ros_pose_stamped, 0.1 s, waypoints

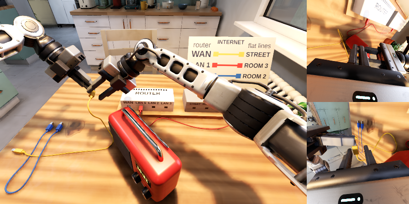R 475 223 947, -18 79 -59, 24 -54 -81, 34. L 500 250 952, -4 -62 -79, 17 -78 60, 7. Base. Camera 124 8 1224, 76 7 -65, 9 -100 0
right_pose: {position: {x: 0.4749, y: 0.2227, z: 0.9465}, orientation: {x: -0.878, y: -0.147, z: 0.024, w: 0.455}}
right_gripper: {position: 0.0340}
left_pose: {position: {x: 0.4996, y: 0.2500, z: 0.9520}, orientation: {x: 0.942, y: 0.073, z: -0.044, w: 0.324}}
left_gripper: {position: 0.0068}
base: {forward: 0.0000, left: 0.0000, turn_left: 0.000}

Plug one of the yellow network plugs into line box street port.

right_pose: {position: {x: 0.4738, y: 0.2277, z: 0.9428}, orientation: {x: -0.878, y: -0.146, z: 0.023, w: 0.455}}
right_gripper: {position: 0.0350}
left_pose: {position: {x: 0.4991, y: 0.2496, z: 0.9529}, orientation: {x: 0.943, y: 0.076, z: -0.045, w: 0.321}}
left_gripper: {position: 0.0000}
base: {forward: -0.0001, left: 0.0000, turn_left: 0.000}
